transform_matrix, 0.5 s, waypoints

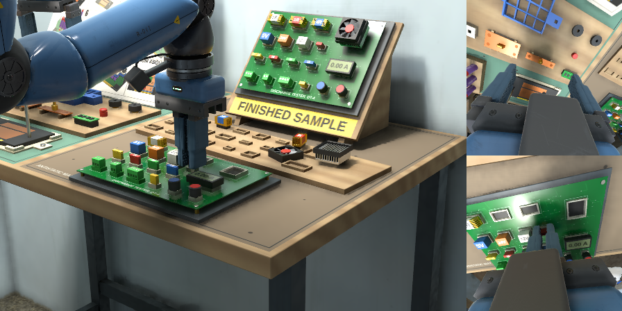R 394 -247 859, 0 0 -100, -9 -100 0, 11. L 532 174 956, 9 -1 -100, 14 -99 2, 94. Base. Camera -413 -874 1217, 78 53 -33, 56 -83 -2
right matrix: 0.996 -0.091 -0.004 0.394 -0.091 -0.996 0.000 -0.247 -0.004 0.000 -1.000 0.859; gripper: 0.011
left matrix: 0.987 0.139 0.087 0.532 0.140 -0.990 -0.007 0.174 0.085 0.019 -0.996 0.956; gripper: 0.094
base: 0.000 0.000 0.000

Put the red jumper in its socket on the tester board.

right matrix: 0.996 -0.091 -0.003 0.394 -0.091 -0.996 -0.001 -0.247 -0.003 0.001 -1.000 0.860; gripper: 0.026
left matrix: 0.986 0.140 0.088 0.532 0.142 -0.990 -0.013 0.174 0.085 0.026 -0.996 0.957
